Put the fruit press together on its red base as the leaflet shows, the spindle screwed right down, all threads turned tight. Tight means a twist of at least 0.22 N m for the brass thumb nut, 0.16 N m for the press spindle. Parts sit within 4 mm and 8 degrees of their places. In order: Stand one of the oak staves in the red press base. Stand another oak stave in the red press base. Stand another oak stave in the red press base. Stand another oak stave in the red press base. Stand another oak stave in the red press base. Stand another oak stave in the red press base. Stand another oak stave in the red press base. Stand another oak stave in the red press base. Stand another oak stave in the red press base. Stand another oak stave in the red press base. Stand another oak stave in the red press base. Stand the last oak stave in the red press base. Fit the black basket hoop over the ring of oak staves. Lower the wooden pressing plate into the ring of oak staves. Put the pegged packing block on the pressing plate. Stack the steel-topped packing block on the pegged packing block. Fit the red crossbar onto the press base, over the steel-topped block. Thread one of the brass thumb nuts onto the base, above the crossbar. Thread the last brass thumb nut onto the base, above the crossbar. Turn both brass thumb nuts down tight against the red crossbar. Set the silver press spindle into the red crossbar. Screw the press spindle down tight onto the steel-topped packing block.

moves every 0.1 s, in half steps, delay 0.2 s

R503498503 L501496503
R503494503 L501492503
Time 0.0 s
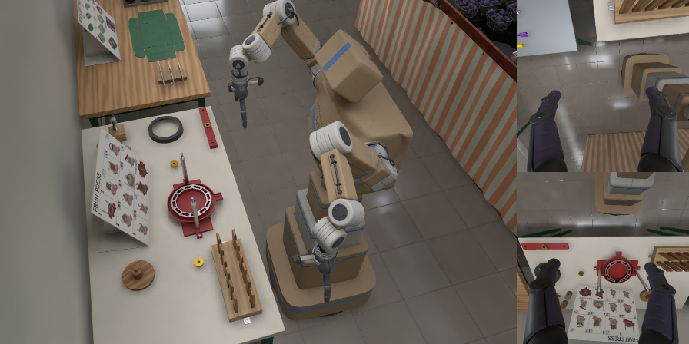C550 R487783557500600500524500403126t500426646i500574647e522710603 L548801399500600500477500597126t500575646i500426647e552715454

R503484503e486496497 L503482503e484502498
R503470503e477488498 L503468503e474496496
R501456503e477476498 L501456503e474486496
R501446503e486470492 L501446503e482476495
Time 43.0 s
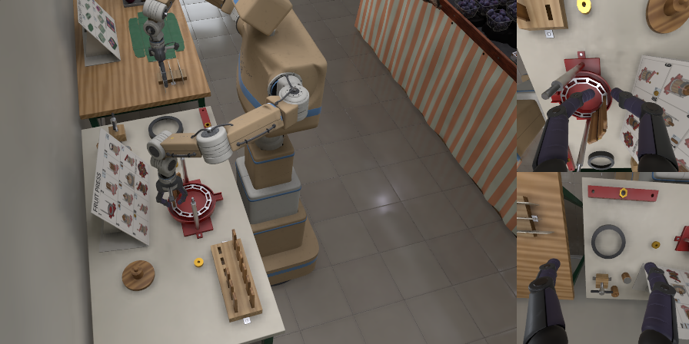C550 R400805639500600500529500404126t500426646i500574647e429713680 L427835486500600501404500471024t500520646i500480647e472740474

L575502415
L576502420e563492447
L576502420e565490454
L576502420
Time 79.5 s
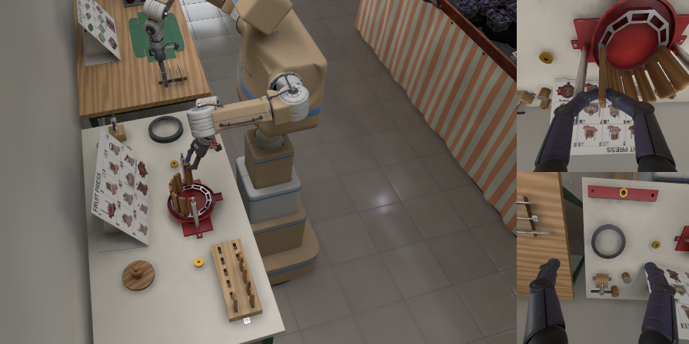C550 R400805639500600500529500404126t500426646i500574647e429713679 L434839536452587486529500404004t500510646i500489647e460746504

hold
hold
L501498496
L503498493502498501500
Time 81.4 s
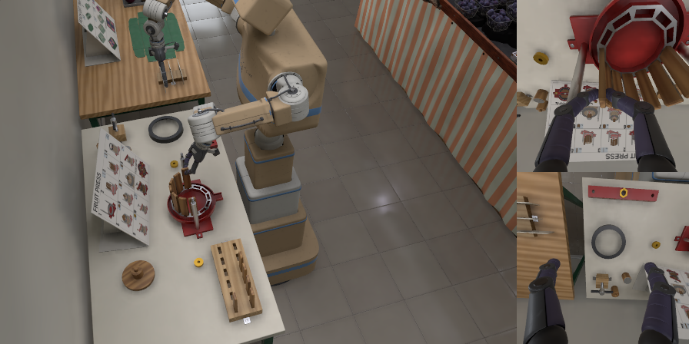C550 R400806640500600500529500404126t500426646i500574647e429713680 L432844535452587486529501404004t500510646i500489647e461749502

hold
L504508500
L504516500
L503516497
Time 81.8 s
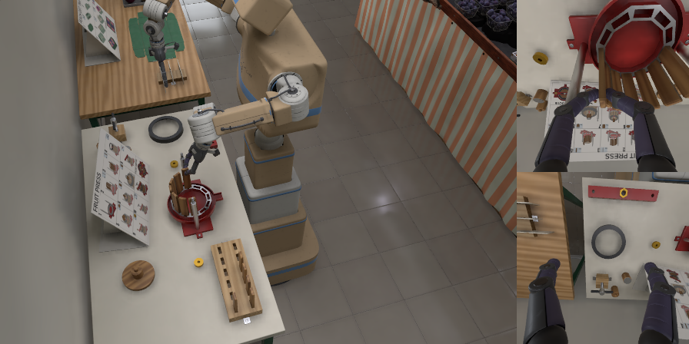C550 R400806640500600500529500404126t500426646i500574647e429713680 L432843534452587486529501404004t500510646i500489647e462749501

L503510499t500490495i500515493
Lt500497499i500505498
L504496500t500501500i500499500
L508492501t500503500i500497500
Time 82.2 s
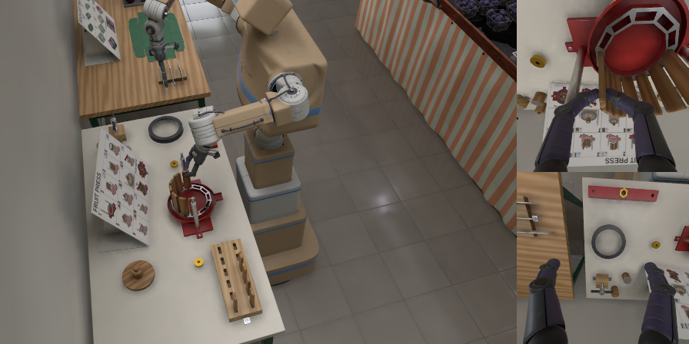C550 R400806640500600500529500404126t500426646i500574647e429713680 L432847534452587486529501404005t500511646i500489647e462752501

L508488501t500505500i500495500
L515476501t500506500i500495500
L522462504t500504500
L535446505i500499500e489458513
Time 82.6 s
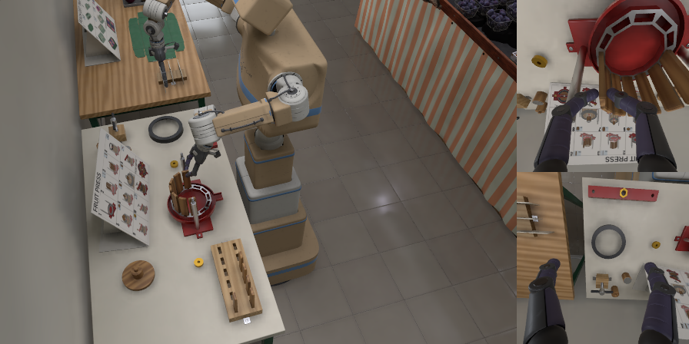C550 R400806640500600500529500404126t500426646i500574647e429713680 L433846534452587486529501404011t500514646i500486647e462751502

L541438499501504498500t500503500i500497500e487430517
L545460459498516493500e501434468
L550488419497528490500e521462395
L554502398498534489500e552492342
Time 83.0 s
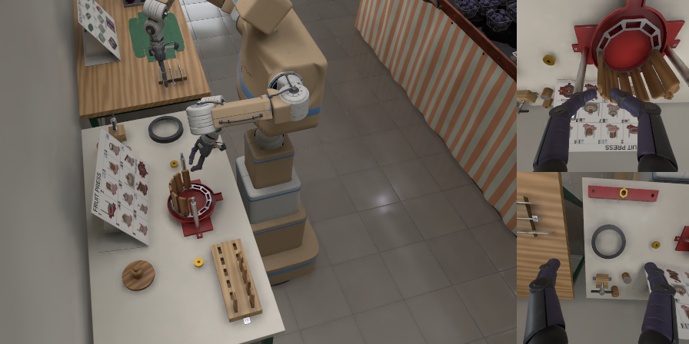C550 R400806640500600500529500404126t500426646i500574647e428713680 L439835535452587488526501403021t500519646i500482647e460743504

L556506393499536487500e591512316
L554506398499534487500e623522318
L550504401498536489500e652524342
L550504401498536489500e660512372
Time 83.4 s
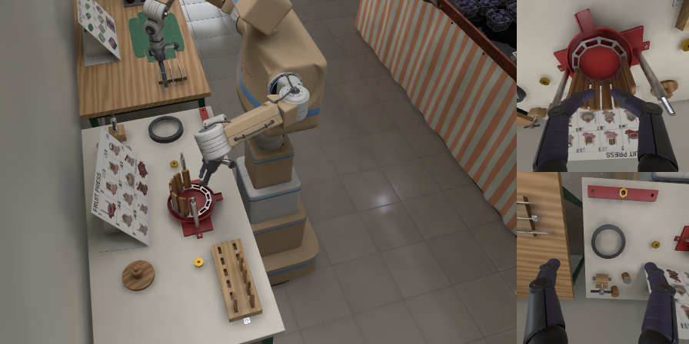C550 R400805639500600500529500404126t500426646i500574647e428713680 L450836514458591497503498400024t500521646i500480647e471739476

L551504400498536489500e653496408
L547504398498538489500e642494436
L544506397495538490500e623496457
L542506396495536490500e597492477
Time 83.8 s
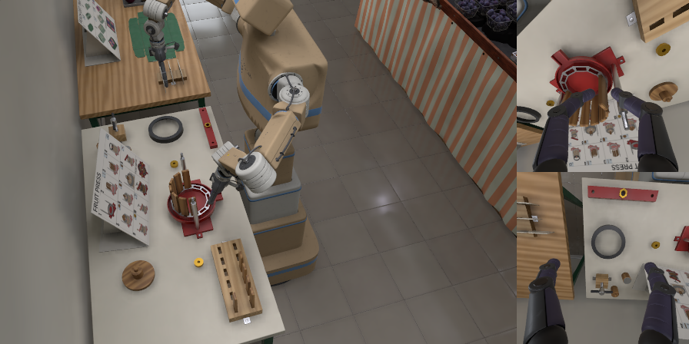C550 R400805639500600500529500404126t500426646i500574647e429713680 L460837496466594505481498402024t500521646i500480647e502742449

L541506393493536489500
L536504394493536489500
L533506397493536489500
L530504394491538490500
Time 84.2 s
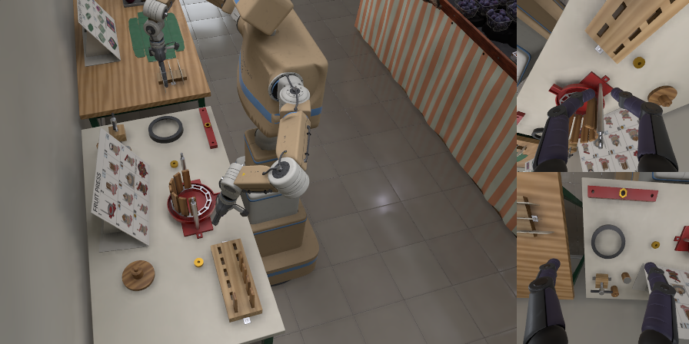C550 R400805639500600500529500404126t500426646i500574647e428713680 L468839474475596510456498410024t500521646i500480647e525740443

L527504395490536492500
L525504394490536492500
L523506395490536492500
L521506395488536491500
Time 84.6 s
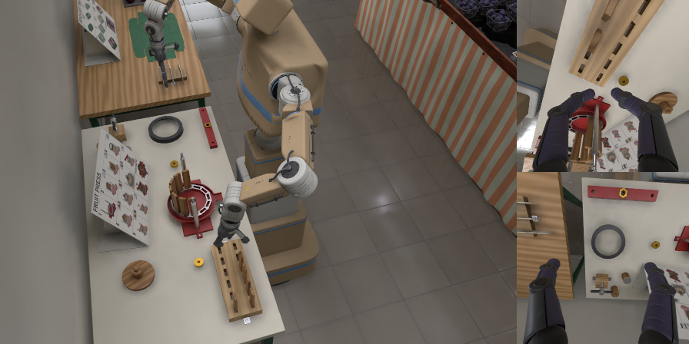C550 R400805639500600500529500404126t500426646i500574647e428713680 L476841449485598511432498427024t500521646i500480647e531739442

L520504392488536491500
L520504392488536493500
L521506395488536493500
L519504405488532493500
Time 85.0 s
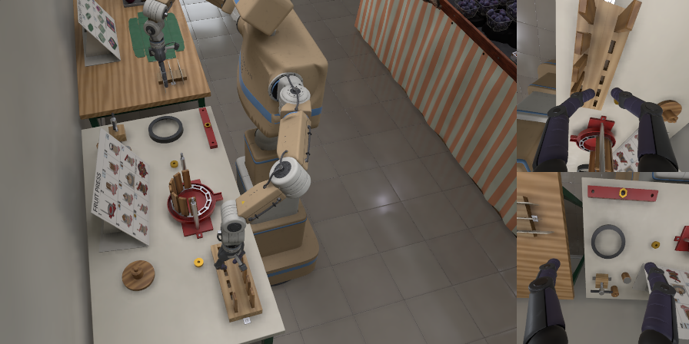C550 R400805639500600500529500404126t500426646i500574647e428713680 L480842427493599508415498447024t500521646i500480647e526739442

L516502418489528494500e441534514
L512500440491522495500
L510500461495514496500
L505496481
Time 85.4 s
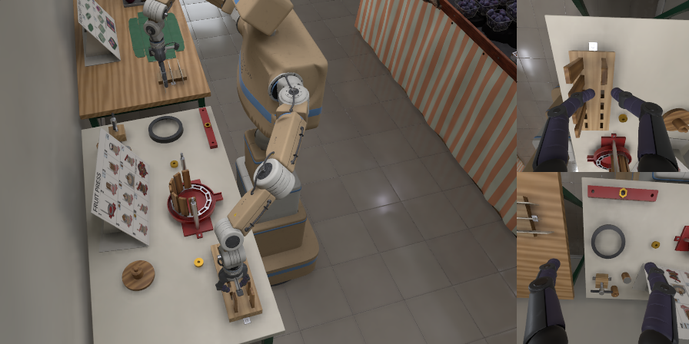C550 R400805639500600500529500404126t500426646i500574647e429713680 L483843409498600503406499465024t500521646i500480647e515743445

hold
L501496503497500501500
hold
hold
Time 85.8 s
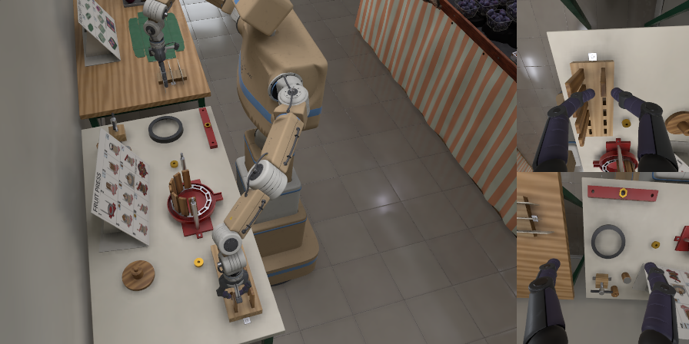C550 R400805639500600500529500404126t500426646i500574647e429713680 L485844403500600501404500471024t500521646i500480647e510747446

hold
hold
L502496505
L501496509
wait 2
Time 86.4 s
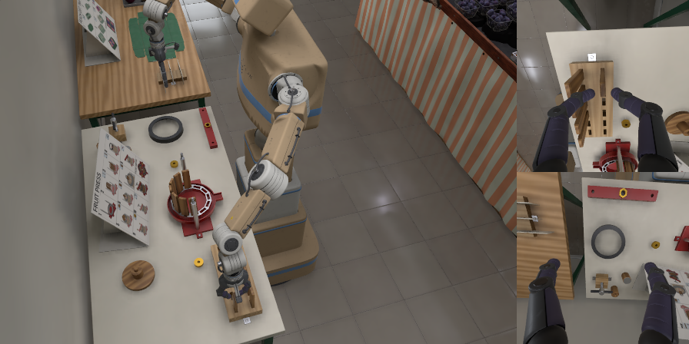C550 R400805639500600500529500404126t500426646i500574647e429713680 L484844403499600500404500472024t500521646i500480647e511747446

L503498503
L502518505
L502536505t500494500i500506500
L502536505
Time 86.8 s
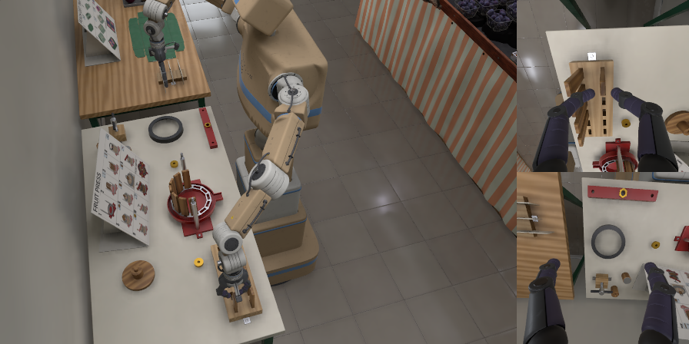C550 R400805639500600500529500404126t500426646i500574647e429713680 L484844404499600500404500471024t500521646i500480647e511746446

L503524503t500494500i500506500
L503510503t500494500i500506500
L501502503t500494500i500506500
L501498503498500499500t500494500i500506500
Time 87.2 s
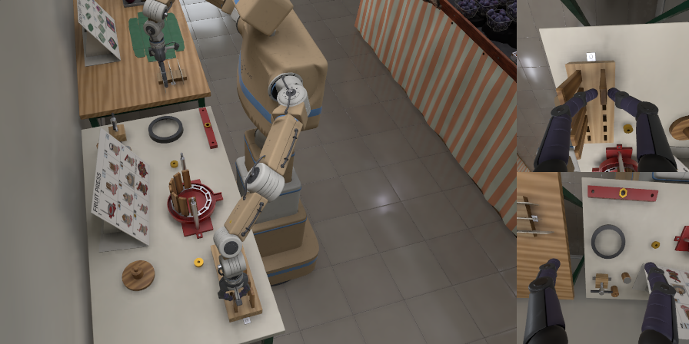C550 R400805639500600500529500404126t500426646i500574647e429713680 L484851404500600501404500471013t500515646i500485647e508752448

L502498505t500497498i500506497
L502500505t500493496i500513494
L503496503t500488493i500520489
L503482503t500487494
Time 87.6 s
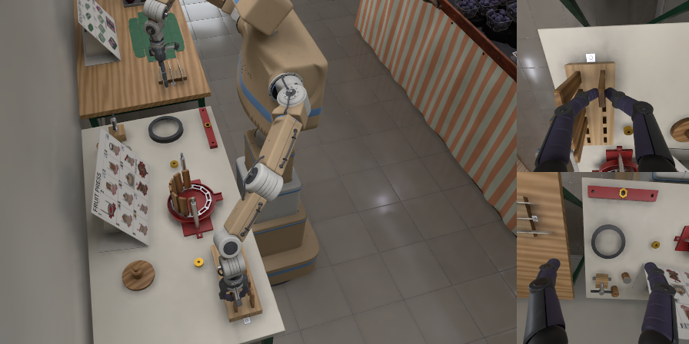C550 R400805639500600500529500404126t500426646i500574647e429713680 L484852404500600500404500472006t500511647i500488648e507753449

L503464503t500487494i500520490
L502442505i500519491
L501428509
L498430529502494501500
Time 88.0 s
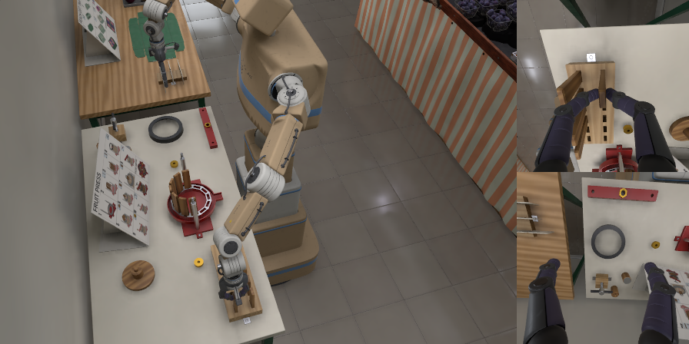C550 R400805639500600500529500404126t500426646i500574647e429713680 L484850404500600500404500472004t500510646i500490646e509750447

L493444557503488499500
L488466587501482498500
L483486607500478500500
L481496617500476500500
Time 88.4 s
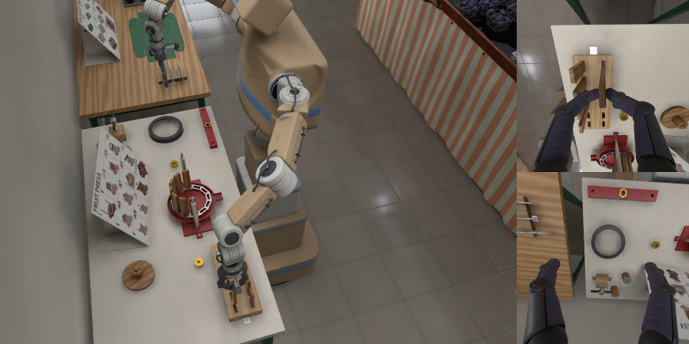C550 R400805639500600500529500404126t500426646i500574647e429713680 L484838408500600500405500469004t500510646i500490646e518740444

L480498619502476501500
L480498621502476501500
L480498621503474499500
L479498618503474499500
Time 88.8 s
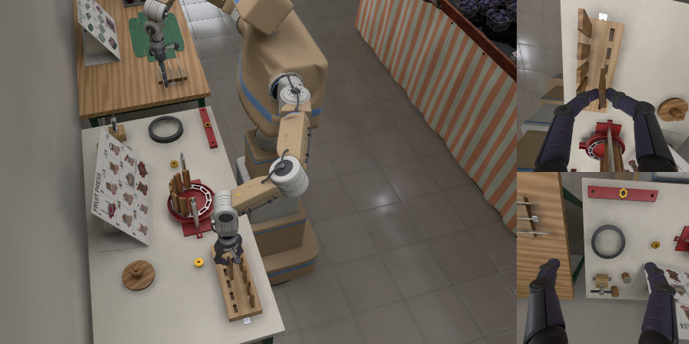C550 R400805639500600500529500404126t500426646i500574647e429713680 L479835432500600499412499452004t500510646i500490646e525739442

L479498618503474499500
L473498616502474501500
L471498615502474501500e424506520
L467498614502474501500e412504529
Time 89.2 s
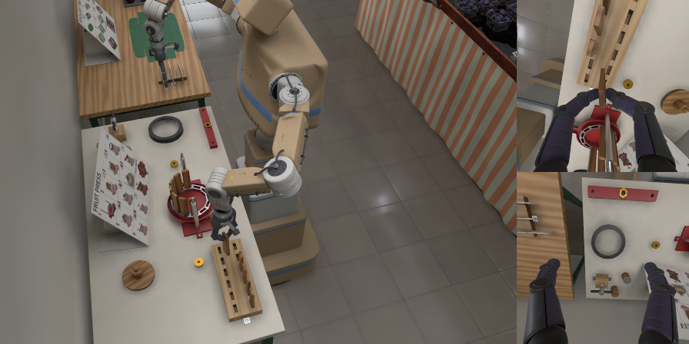C550 R400805639500600500529500404126t500426646i500574647e428713680 L475836453500600499421500439004t500510646i500490646e519740443

L463498614502474501500
L459498613503474499500
L457498612500472500500e398506560
L455498607500474500500e401498569
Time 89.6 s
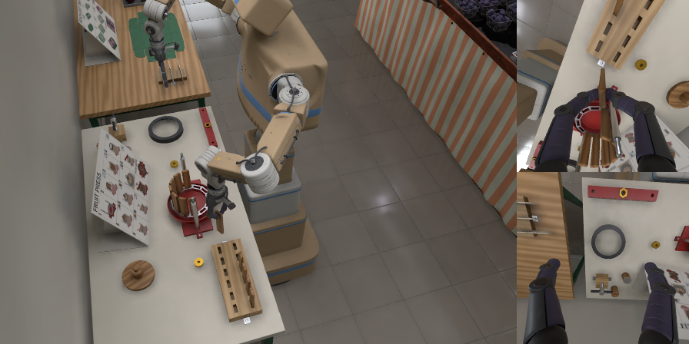C550 R400805639500600500529500404126t500426646i500574647e429713680 L467836479500600500435500424004t500510646i500490646e503742449

L452498604502474501500e412500574
L450498603502474501500e421504579
L452498604500474500500e423496590
L452498604500474500500e431496596
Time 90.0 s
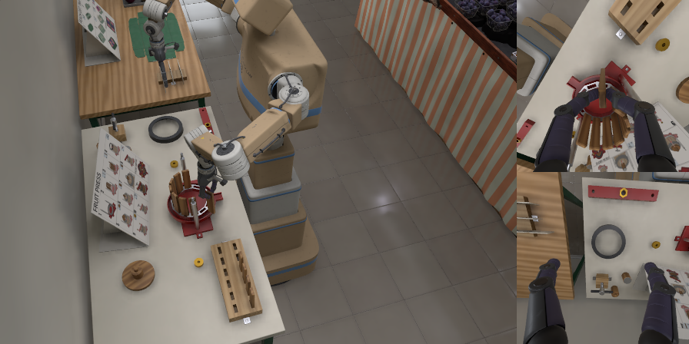C550 R400805639500600500529500404126t500426646i500574647e429713680 L458836499500600499448500415004t500510646i500490646e482742462

L453498600502476501500e446504593
L456498592502478501500e458512587
L464502578499482502500e470510579
L476512551499488502500
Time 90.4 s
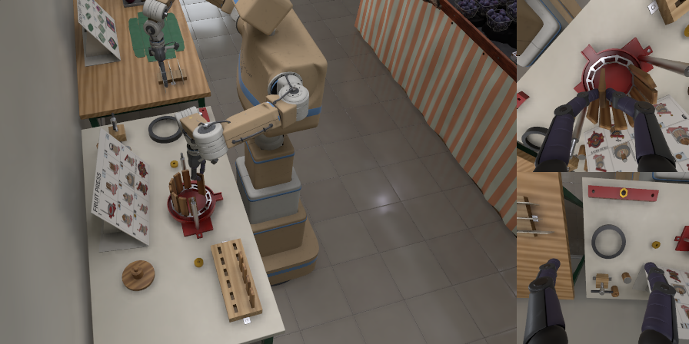C550 R400805640500600500529500404126t500426646i500574647e429713680 L445836524501600500467500406004t500510646i500490646e467742482

L492522521501494503500
L501518503
hold
hold
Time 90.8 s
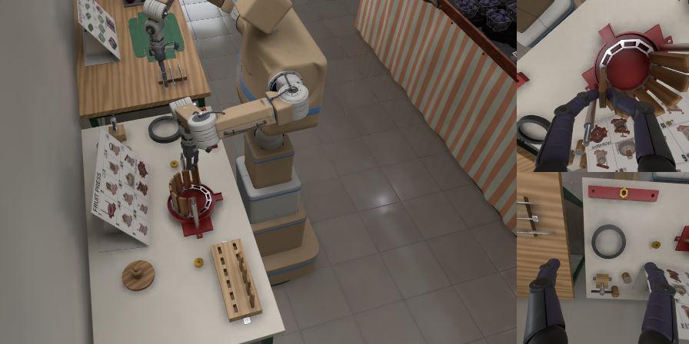C550 R400806640500600500529500404126t500426646i500574647e428713680 L440838535501600499476500403004t500510646i500490646e463745494

hold
hold
L503498499500500500500
hold
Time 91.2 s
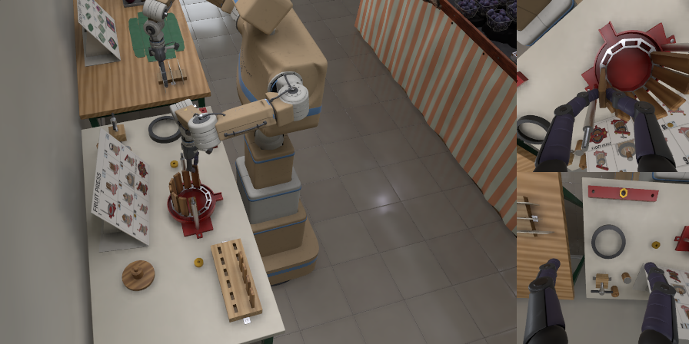C550 R400805640500600500529500404126t500426646i500574647e428713680 L440840535500600500476500403004t500510646i500490646e463746494

L502502494501500498500
L502504494
L502508494
L503510497
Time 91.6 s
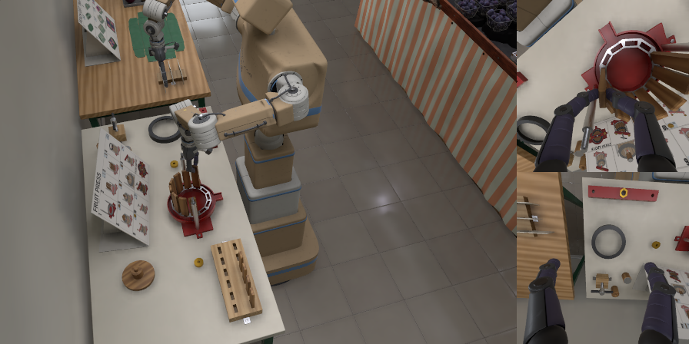C550 R400806640500600500529500404126t500426646i500574647e428713680 L439841535501600500476500403004t500510646i500490646e463746494

L503512499
L503508499
L503502499
hold
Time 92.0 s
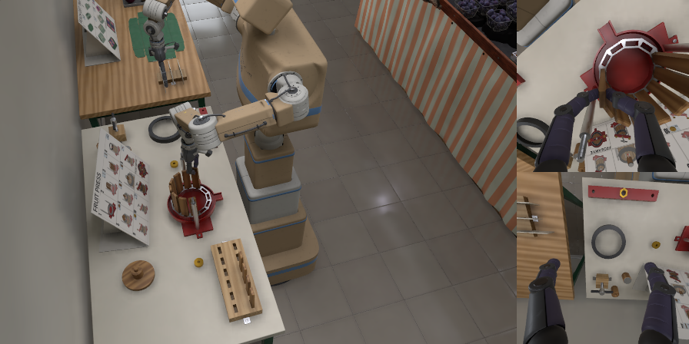C550 R400806640500600500529500404126t500426646i500574647e428713680 L439843535501600500476501403004t500510646i500490646e463748494

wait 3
L503498497
L505500493
hold
hold
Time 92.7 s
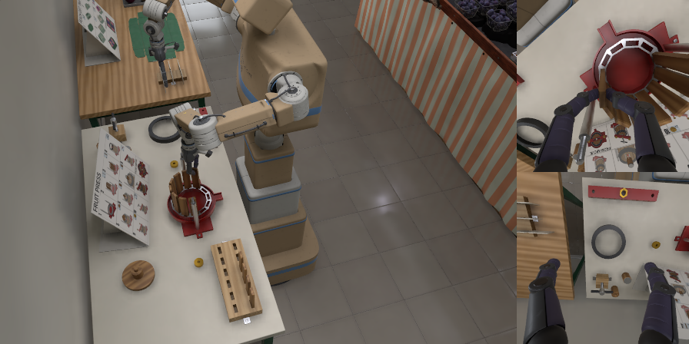C550 R400806640500600500529500404126t500426646i500574647e428713680 L439844534501600500476500403004t500510646i500490646e463748494

hold
L504504500
L504512500
L503514499
L503508499t500490496i500515494
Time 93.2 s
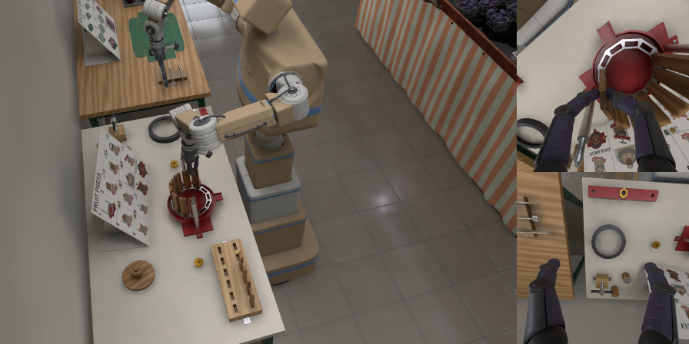C550 R400806640500600500529500404126t500426646i500574647e428713680 L440844534501600500476501403004t500510646i500490646e464749494

Lt500497499i500505498
L503496499t500501500i500499500
L503490499t500503500i500497500
L503484499t500505500i500495500
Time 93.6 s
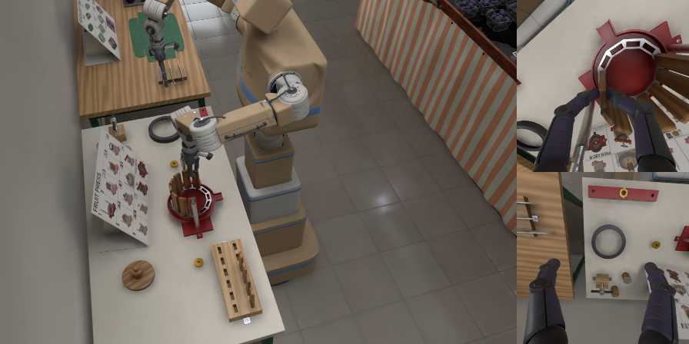C550 R400806640500600500529500404126t500426646i500574647e428713680 L440847534501600500476501403005t500511646i500489647e464750494

L503472497t500509499i500491499
L504458495t500507500i500493500
L515448478500506500500t500504500i500496500
L525446456500514500500
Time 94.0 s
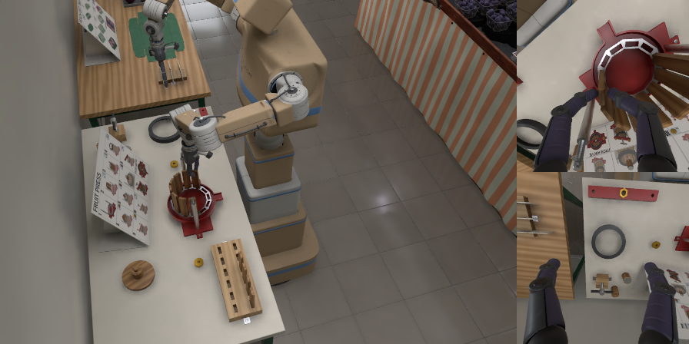C550 R400806640500600500529500404126t500426646i500574647e428713680 L440845534501600500476500403014t500515646i500485647e464749493

L540470428500524500500
L551494406500530500500
L557508395500534500500e550490412
L557510395500534500500e558488415
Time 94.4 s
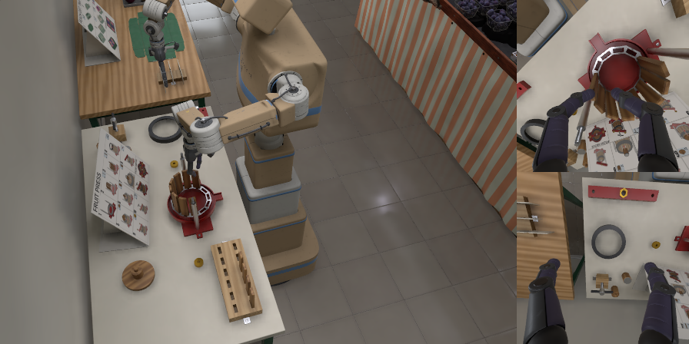C550 R400806640500600500529500404126t500426646i500574647e428713680 L444835526500600500467500405024t500521646i500480647e467742483

L557510400500534500500
L557508400498532499500
L557510395498534499500
L556510397501534498500
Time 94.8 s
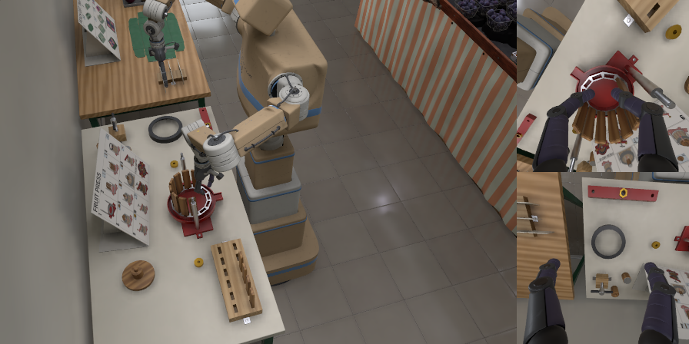C550 R400805639500600500529500404126t500426646i500574647e429713680 L454837507500600500448500414024t500521646i500480647e479740465

L556510397500534500500
L555508399498534499500
L555508401498534499500e585488462
L555508401500534500500e584490470
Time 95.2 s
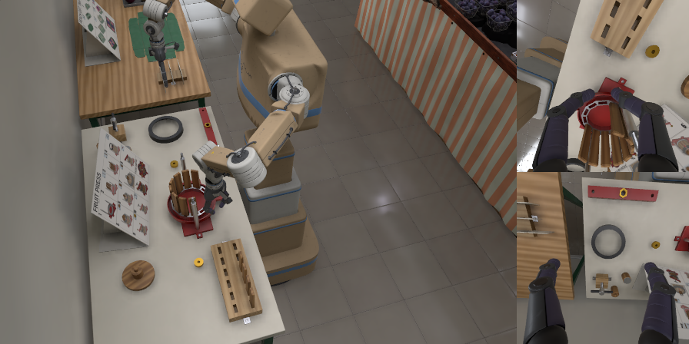C550 R400805639500600500529500404126t500426646i500574647e429713680 L467840483500600501427500432024t500521646i500480647e499740450

L553510400500534500500e586504477
L555510399498534499500
L553508407497530501500
L545506421499528502500
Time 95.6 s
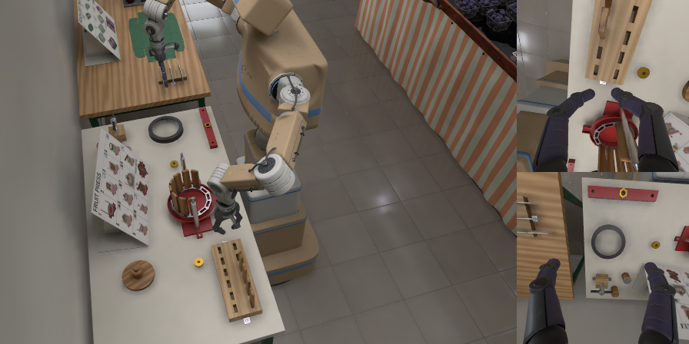C550 R400806639500600500529500404126t500426646i500574647e429713680 L478842462500600501413501451024t500521646i500480647e518739444

L532502444500522500500
L521500461498514499500
L509498482498506499500
L506498496
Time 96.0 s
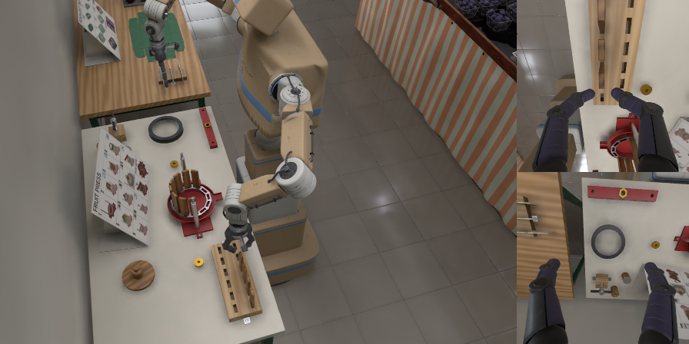C550 R400805639500600500529500404126t500426646i500574647e429713680 L487844446500600501405500467024t500521646i500480647e530740442

hold
hold
hold
hold
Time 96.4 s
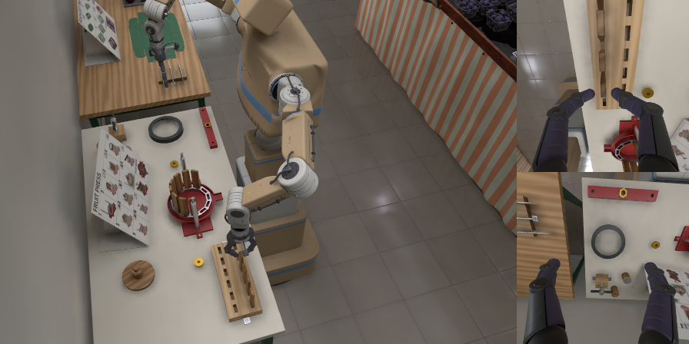C550 R400805639500600500529500404126t500426646i500574647e429713680 L489844442500600500404500471024t500521646i500480647e531740442

L499496504
L498496506
hold
hold
hold
